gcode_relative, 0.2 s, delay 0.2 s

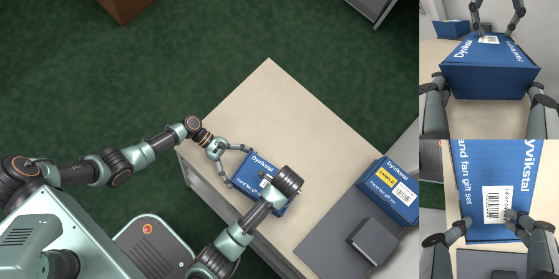R 570 -201 916, 4 1 -100, 98 20 4, 57, tips 0 -39 146, 12 36 146, -12 36 146. L 560 -58 862, 14 -94 -31, -99 -15 -1, 126, tips 0 73 146, 12 -71 146, -12 -69 147. Base. Camera 268 -188 2234, 20 20 -96, 70 -71 0

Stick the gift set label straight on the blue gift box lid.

T1 G91 G1 X0.8 Y-0.2 Z7.7 A1.8 B-0.1 C2.7 S43.2
T1 M100 (thumb) 0.0 4.1 -0.1
T1 M100 (index) 0.0 -2.7 0.1
T1 M100 (middle) 0.0 -2.8 0.1
T2 G91 G1 X0.0 Y0.0 Z0.0 A0.0 B0.0 C0.0 S111.4
